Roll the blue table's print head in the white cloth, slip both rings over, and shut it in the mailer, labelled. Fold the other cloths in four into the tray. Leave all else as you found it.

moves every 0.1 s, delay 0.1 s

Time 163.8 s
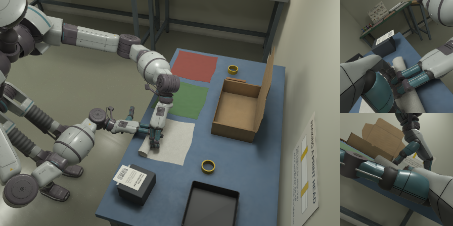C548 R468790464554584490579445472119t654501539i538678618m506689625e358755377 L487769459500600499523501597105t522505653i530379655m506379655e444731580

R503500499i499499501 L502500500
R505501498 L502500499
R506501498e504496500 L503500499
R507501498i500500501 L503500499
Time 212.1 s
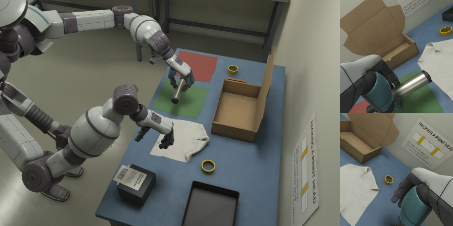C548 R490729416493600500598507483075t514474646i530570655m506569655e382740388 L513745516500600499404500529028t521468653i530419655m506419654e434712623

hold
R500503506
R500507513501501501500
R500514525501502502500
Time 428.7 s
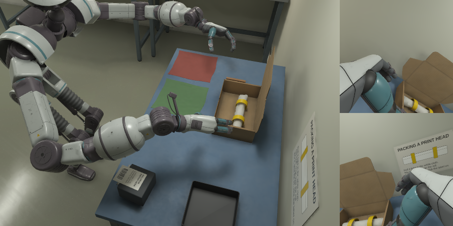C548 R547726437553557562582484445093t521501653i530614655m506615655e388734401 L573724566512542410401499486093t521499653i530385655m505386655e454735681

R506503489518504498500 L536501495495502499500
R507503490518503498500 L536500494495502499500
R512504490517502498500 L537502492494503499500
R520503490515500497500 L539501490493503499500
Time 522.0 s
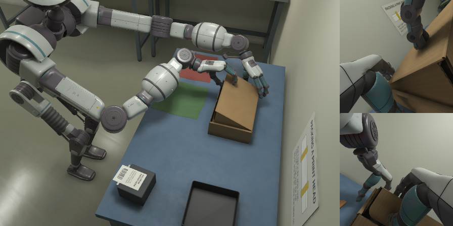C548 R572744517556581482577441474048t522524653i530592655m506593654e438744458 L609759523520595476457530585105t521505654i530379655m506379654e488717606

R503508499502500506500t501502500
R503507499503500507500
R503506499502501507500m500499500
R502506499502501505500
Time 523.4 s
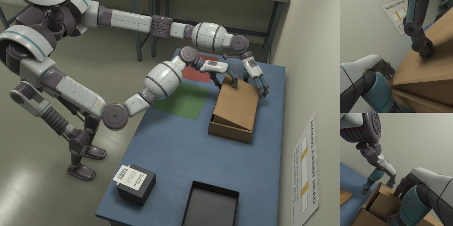C548 R571747517544589485584454472051t522521654i530591655m506593654e440742460 L609759523520595476457530585105t521505654i530379655m506379654e488717605

R502501499503500510500
R501500499504500511500i500498499
R500501499504500511500t500507499i500499499m500499500
R500503499504500511500i500499500
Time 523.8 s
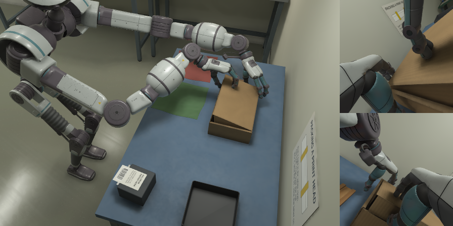C548 R571747518532594489589466470049t522523653i530591654m506594654e443738462 L609759523520595476457530585105t521505654i530379655m506379654e488717606

R500505499504500511500
R500506499504501511500
R499507500503501510500i500498500m500497500
R499508500502500509500t500503500
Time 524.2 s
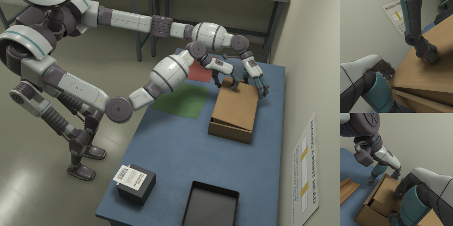C548 R570748518519598494593480468047t522525653i530591655m506594655e445735465 L609759523520595476457530585105t521505654i530379655m506379654e488717606

R498510500502500507500t500501500i500498500
R498510500502500505500
R498510501501500504500t500499500i500500499 Li500503501
R499508501501500503500t500497500i500501500m500500499
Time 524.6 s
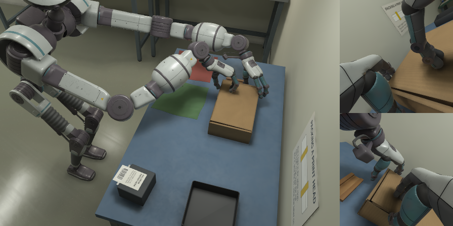C548 R569752518511599496594488468045t522526653i530591655m506592655e446735467 L609759523520595476457530585105t521505654i530379655m506379654e488717606

Ri500501500m500501500
Ri500502500 Li500502500
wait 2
Rm500499500 L500500500
R500500500 L501499501
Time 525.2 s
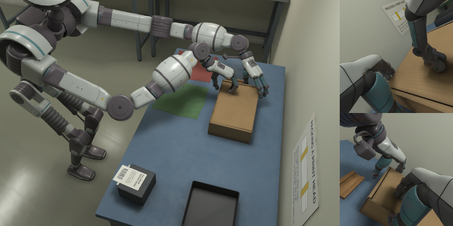C548 R569753518510599497594489468049t522524653i530593654m506593654e446735467 L609759523520595476457530585105t521505654i530380655m506379654e488717606

R500498500 L502497501i501502500
R500496500 L502495501
R500493500i500499500 L502493501
R498491499500500499500e501495495 L501491502i500499500
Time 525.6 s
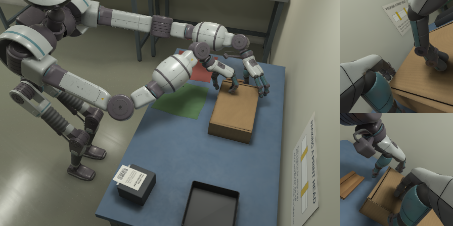C548 R569752518510599497594490468048t522524653i530593654m506592654e446735467 L610757523520595476457530585104t521505654i530382655m506379654e489716605

R496488497499500497500 L501487503i499498500e501492505
R493486495498500496500 L500483505e502490509
R490482493498500495500 L499477506
R487481492498500494500 L498475508
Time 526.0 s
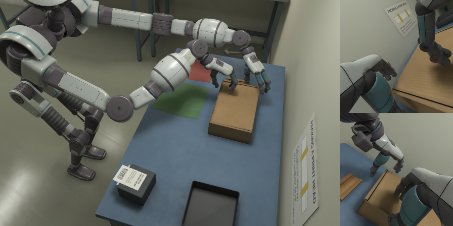C548 R566746516515599495594484469048t522524653i530592654m506592654e445734463 L610751525520595476457530585105t521505654i530380655m506379654e489712608

R487482492498500493500 L498475507
R489484492498500494500 L499477507
R492488494499500496500m500501500 L499483504
R494492496499500497500 L500489503
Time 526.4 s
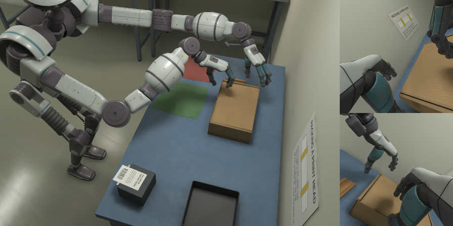C548 R562739513523597492592475469048t522524653i530592654m506592654e442735457 L609741528520595476457530585105t521505654i529380655m506379654e490709612

R497497498 L500495502
hold
hold
hold
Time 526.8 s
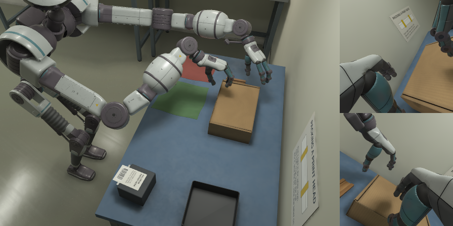C548 R561738512525597492591474469048t522524653i530592654m506593654e441736456 L609740528520595476457530585105t521505654i529380655m506379654e490708612

hold
R495499495500500499500t500503500i500498500m500497500
R490499488499500497500t500504500i500496500m500495500
R482499476498501495500t500504500e481508472
R475499467498501493500t499503500i500496500m500496500e474510464
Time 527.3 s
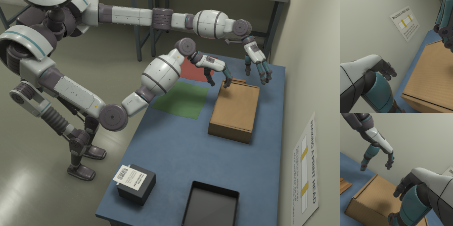C548 R558738508528595490590470469041t522527653i530589654m506588654e438737451 L609740528520595476457530585105t521505654i529380655m506379654e490708612

R469498460497501492500t499503500i500497500m500497500e467512458
R467500459497501492500t500502500i500499500m500499500e464514458 L500500499
R467498458497501491500t501510498i500494499m500497499e461513458
R468499458497501491500t500501500i500499500m500499500e458511459
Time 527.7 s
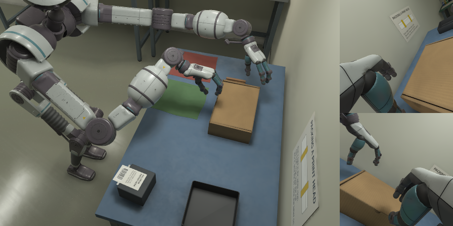C548 R546737492540591486585458469034t522531653i530585654m506586654e424743434 L609740528520595476457530585105t521505654i529380655m506379654e490708612

R467499457497501491500t500504500i500498500m500498500e456509461
R467499458496501491500t499496501i500502501m500501501e454507462
R467499458496501491500e453506464
R467499459497501491500e451504466
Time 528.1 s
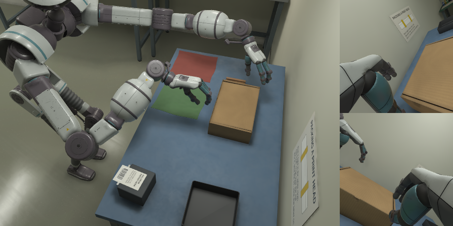C548 R533736475551584481579445471033t521531653i530585655m506585655e405746418 L609740528520595476457530585105t521505654i529380655m506379654e490708612

R466500460497501491500e448503467
R464501461497500491500
R462502464496500491500
R460503465496501491500e441497473
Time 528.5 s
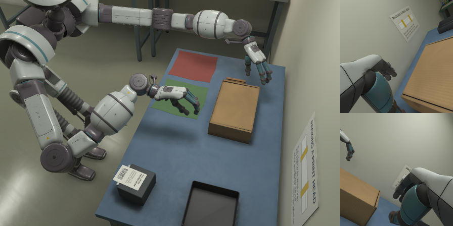C548 R519735459561576477571435473035t521530653i530585655m506586655e383747406 L609740528520595476457530585105t521505654i529380655m506379654e490708612

R458504467496501491500e439493475
R458504467496501491500e437490477
R458504467496501491500e436487480
R458504467496501491500e437482482
